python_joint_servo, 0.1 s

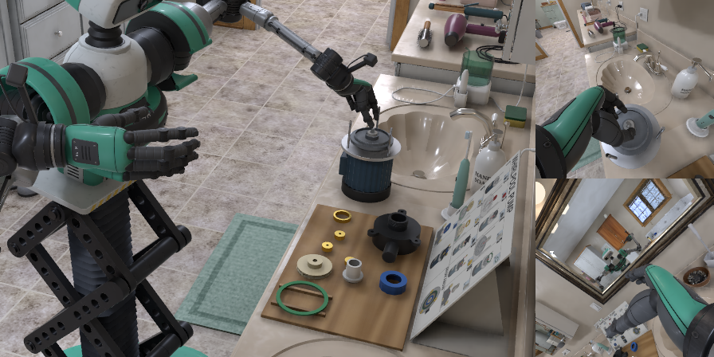R joints 20 51 40 117 -80 67 -111, 426 -334 585, 31 95 -4, 95 -31 6, 96, tips 15 -12 123, 21 106 124, 4 106 125, -13 107 122, -28 104 102. L joints 72 104 -82 119 42 -72 136, 400 571 212, 47 4 -88, 14 -99 2, 19, tips 15 -23 125, 15 -71 125, 6 -43 74, -10 -40 66, -22 -40 59. Torso joints 284. Base. Camera 1015 -1106 1077, -41 75 -51, 87 50 4
right.servo_j([0.356, 0.896, 0.691, 2.040, -1.399, 1.176, -1.945])
right.gripper.move(0.096)
right.move_thumb(0.015, -0.012, 0.123)
right.move_index(0.021, 0.106, 0.124)
right.move_middle(0.004, 0.106, 0.125)
right.move_ring(-0.013, 0.107, 0.122)
right.move_little(-0.028, 0.104, 0.102)
left.servo_j([1.263, 1.819, -1.436, 2.071, 0.732, -1.264, 2.382])
left.gripper.move(0.019)
left.move_thumb(0.015, -0.023, 0.125)
left.move_index(0.015, -0.071, 0.125)
left.move_middle(0.006, -0.043, 0.074)
left.move_ring(-0.010, -0.040, 0.066)
left.move_little(-0.022, -0.040, 0.059)
torso.move(0.284)
base.move(0.000, 0.000, 0.000)

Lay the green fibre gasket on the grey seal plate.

left.servo_j([1.293, 1.842, -1.370, 2.084, 0.796, -1.315, 2.310])
left.move_index(0.015, -0.070, 0.125)
left.move_little(-0.021, -0.040, 0.058)
base.move(0.000, 0.000, -0.001)
